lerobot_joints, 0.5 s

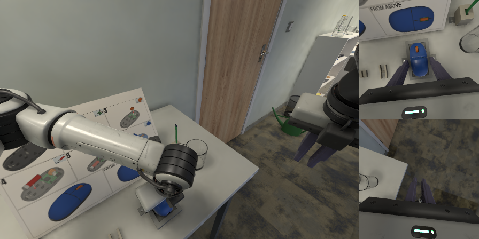R joints 115 59 -93 126 -88 103 103, 406 -286 1047, 25 -22 -94, -63 -77 1, 15. L joints 93 15 -103 116 -106 94 142, 390 71 877, 28 23 -93, 64 -77 0, 70. Torso joints 346. Base. Camera 158 3 1331, 81 3 -59, 3 -100 0
{"right_j1.pos": 115.0, "right_j2.pos": 59.2, "right_j3.pos": -92.9, "right_j4.pos": 125.7, "right_j5.pos": -87.7, "right_j6.pos": 103.0, "right_j7.pos": 103.3, "right_grip.pos": 12, "left_j1.pos": 93.2, "left_j2.pos": 15.2, "left_j3.pos": -103.1, "left_j4.pos": 116.1, "left_j5.pos": -105.8, "left_j6.pos": 94.0, "left_j7.pos": 141.8, "left_grip.pos": 55, "t1.pos": 346.3, "forward.pos": 0.0, "left.pos": 0.0, "turn_left.pos": 0.0}

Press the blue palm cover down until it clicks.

{"right_j1.pos": 114.9, "right_j2.pos": 59.2, "right_j3.pos": -92.9, "right_j4.pos": 125.7, "right_j5.pos": -87.7, "right_j6.pos": 103.0, "right_j7.pos": 103.3, "right_grip.pos": 12, "left_j1.pos": 95.5, "left_j2.pos": 15.7, "left_j3.pos": -99.6, "left_j4.pos": 116.1, "left_j5.pos": -101.3, "left_j6.pos": 96.1, "left_j7.pos": 141.4, "left_grip.pos": 55, "t1.pos": 346.3, "forward.pos": 0.0, "left.pos": 0.0, "turn_left.pos": 0.0}
